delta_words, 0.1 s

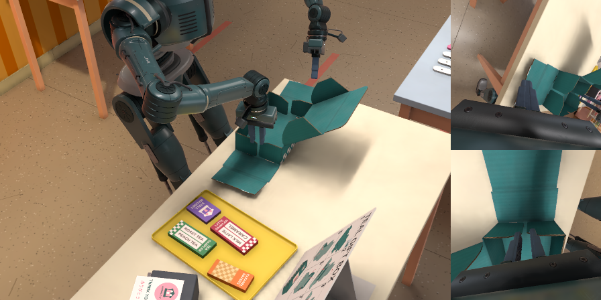R 61 1102 1247, 4 100 4, -95 2 32, 18. L 274 1127 1602, -8 82 -57, -24 -57 -78, 0. Base. Camera 1179, -2 68 74, 100 3 0

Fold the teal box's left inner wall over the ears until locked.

R left 2 down 9 near 1 tipleft 1 open 2 L down 1 near 2 tipaway 0 B500500500
